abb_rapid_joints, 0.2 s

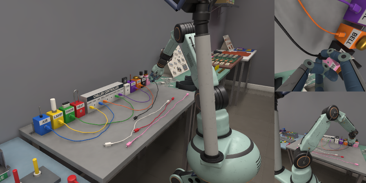R joints 42 25 92 38 33 -53, 499 -375 897, 47 -12 -88, 85 -22 48, 19, tips 0 28 103, 12 3 144, -12 3 144. Torso joints 149. Base. Camera -253 933 1354, 53 -77 -34, -82 -57 1
MoveAbsJ [41.8,24.9,91.8,37.5,33.3,-52.8], vmax, fine, tool0;
g_MoveTo 19.4;
Set_thumb [0.0,28.3,102.5];
Set_index [12.1,3.2,144.2];
Set_middle [-12.1,2.7,144.0];
Set_torso [149.1];
Set_base [0.0,0.0,0.0];

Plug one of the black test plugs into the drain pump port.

MoveAbsJ [42.3,28.5,87.0,41.3,38.1,-63.9], vmax, fine, tool0;
g_MoveTo 4.4;
Set_index [-0.8,1.6,138.4];
Set_middle [-0.8,2.5,139.1];
Set_base [-0.1,0.0,0.0];
